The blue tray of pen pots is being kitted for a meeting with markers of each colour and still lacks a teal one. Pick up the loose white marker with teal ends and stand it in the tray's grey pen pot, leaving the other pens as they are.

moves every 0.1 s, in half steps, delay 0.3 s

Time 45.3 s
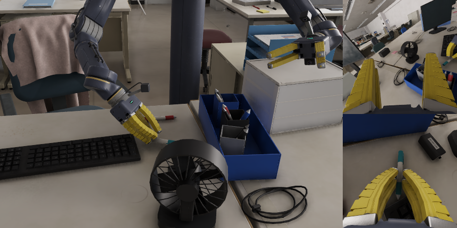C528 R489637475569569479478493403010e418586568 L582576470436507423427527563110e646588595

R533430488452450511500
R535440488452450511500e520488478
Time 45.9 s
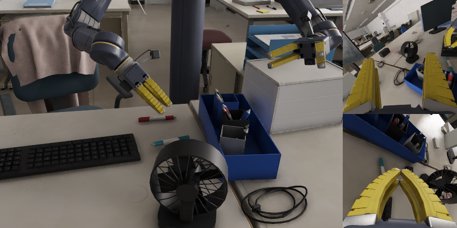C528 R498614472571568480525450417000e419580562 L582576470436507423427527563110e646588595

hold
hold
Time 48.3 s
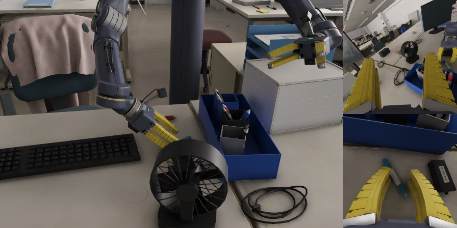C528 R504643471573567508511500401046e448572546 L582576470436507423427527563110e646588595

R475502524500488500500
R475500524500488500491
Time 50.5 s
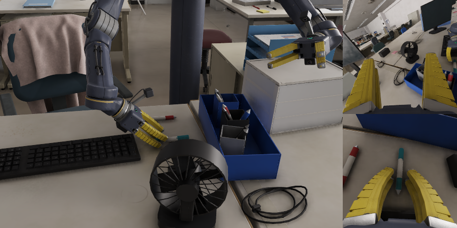C528 R493646482571568518524500403031e439577551 L582576470436507423427527563110e646588595

hold
hold
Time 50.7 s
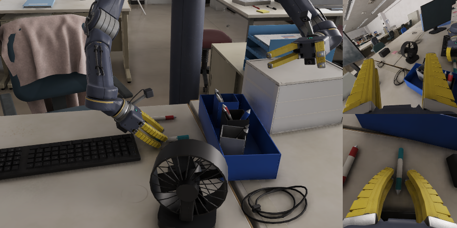C528 R493646481571568517524500403029e439577551 L582575470436507423427527563110e646588595

hold
hold
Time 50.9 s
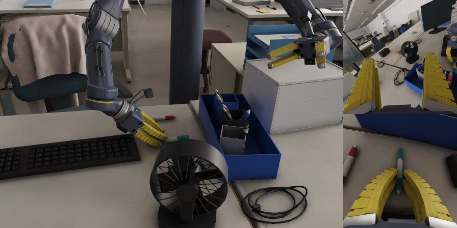C528 R493646481571568517524500403013e439577551 L582576470436507423427527563110e646588595

R500508504
hold
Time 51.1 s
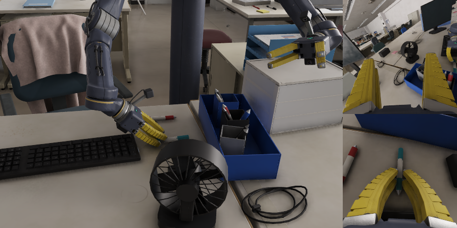C528 R493646481572568517524500403011e439577551 L582576470436507423427527563110e646588595

hold
R499490502
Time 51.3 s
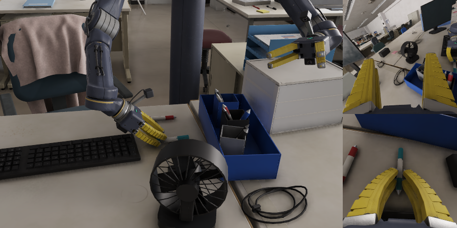C528 R493646481572568517524500403011e439577551 L582576470436507423427527563110e646588595

R502466501498498499500
R506430496486490497500
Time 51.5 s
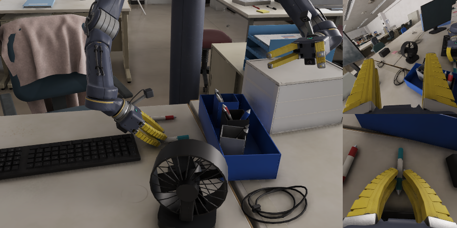C528 R493646481572568517524500403011e439577551 L582576470436507423427527563110e646588595

R511404494474480494500
R516398492464472492500
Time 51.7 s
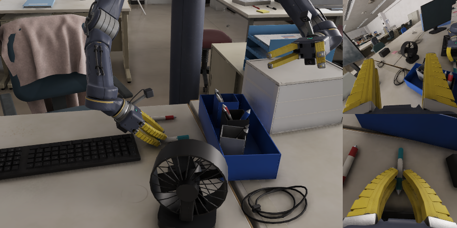C528 R493646481571568517524500403010e438577552 L582576470436507423427527563110e646588595

R522402488457466489500
R529412486451462488500
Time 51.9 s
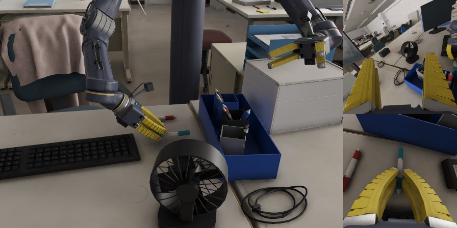C528 R494636481571569516528493404010e431577554 L582576470436507423427527563110e646588595

R533422483448460489500
R535430482447460491500
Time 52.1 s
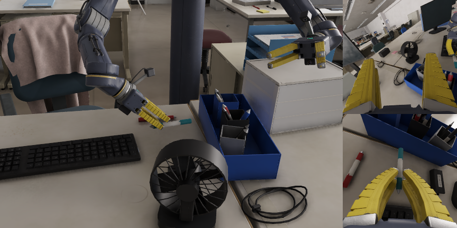C528 R495628480571569514535482408010e429577554 L582576470436507423427527563110e646588595

R536438480445460492500
R539446479444458494500
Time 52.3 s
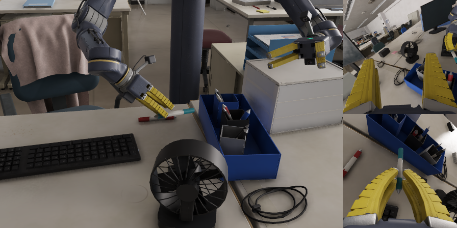C528 R499616478572568511549461422010e428575553 L582576470436507423427527563110e646588595

R541454480443458496500
R541460478443460496500
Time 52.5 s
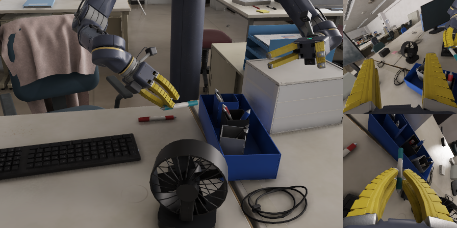C528 R502611477573568509556449435010e429574552 L582576470436507423427527563110e646588595

R541464480443460496500
R541468480442460498500
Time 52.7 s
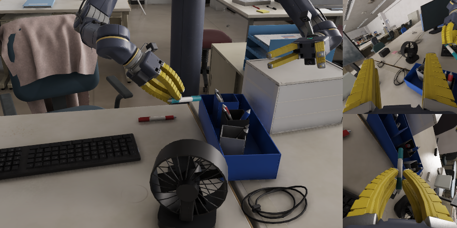C528 R506605475573568506563436457010e431574551 L582576470436507423427527563110e646588595

R541472478442460500500
R541478478443460502500
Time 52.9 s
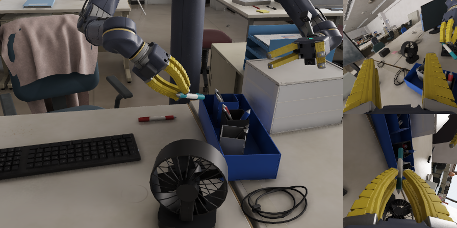C528 R510600472573568503567428481010e434573549 L582576470436507423427527563110e646588595

R541482480443460502500
R538486481443460502500
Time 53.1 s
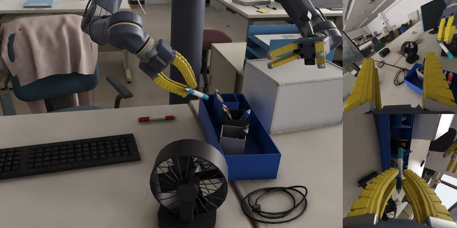C528 R515597470574567500567426507010e438573548 L582576470436507423427527563110e646588595

R538490481442460504500e542504498
R538496481441460506500
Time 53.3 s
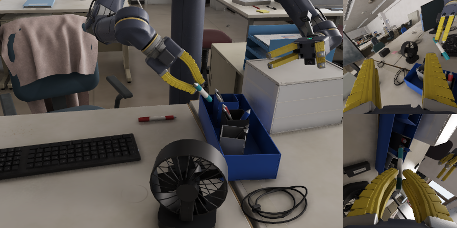C528 R521594467574568496563433539010e444572547 L582576470436507423427527563110e646588595

R538498481441460506500
R534504481443460507500
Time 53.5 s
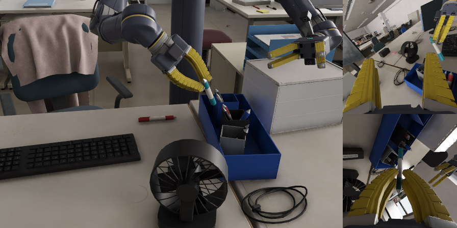C528 R524593465574567493556444561010e448572546 L582576470436507423427527563110e646588595

R531508482445462508500
R527516487454468507500
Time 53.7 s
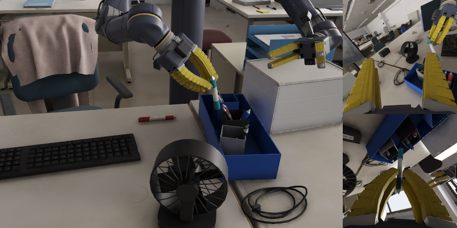C528 R528592464574567491549456575010e450573546 L582576470436507423427527563110e646588595

R519522491467478506500
R513524495481490503500
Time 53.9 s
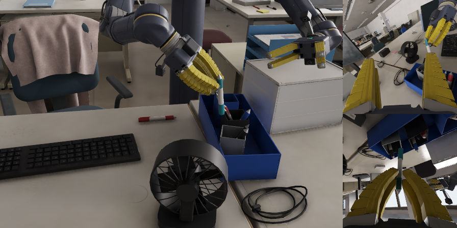C528 R532593461574566487534479592010e455573546 L582576470436507423427527563110e646588595

R507520499
R503512499
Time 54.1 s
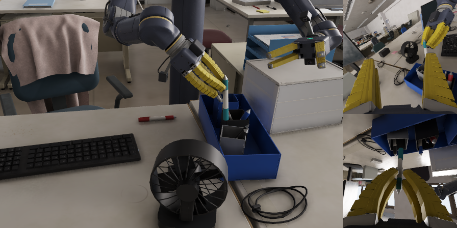C528 R534594460574566486526492596010e456573546 L582576470436507423427527563110e646588595

R500504500
hold
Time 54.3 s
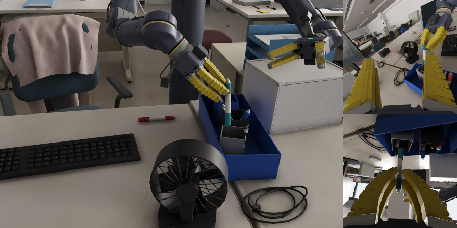C528 R536597460574566484521500598010e458574547 L582576470436507423427527563110e646588595

hold
R500508500502498501500
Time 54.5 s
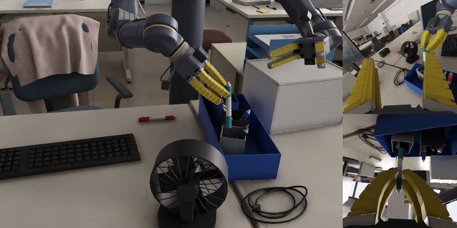C528 R536598459574566483522500598010e458574547 L582576470436507423427527563110e646588595

R502518501
R503532499502500501500
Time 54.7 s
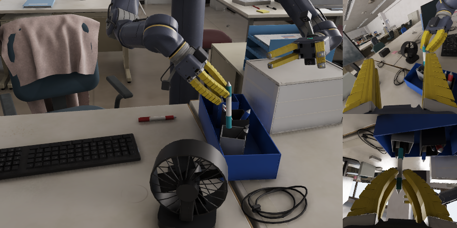C528 R536598460574566483522500598010e458575547 L582576470436507423427527563110e647588595

R504546500
R506552500
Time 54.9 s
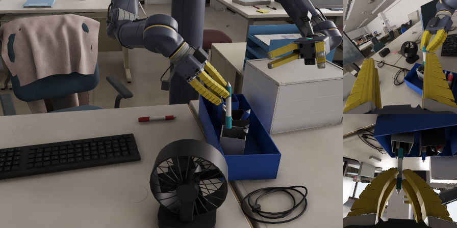C528 R536599460573566485521500598010e459574547 L582576470436507423427527563110e646588595

R506554500
R505554498
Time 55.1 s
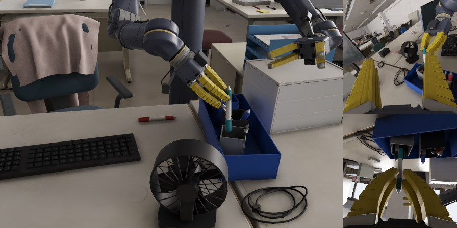C528 R536602459573566485521499598010e459575547 L582576470436507423427527563110e646588595

R505552498
R504544500
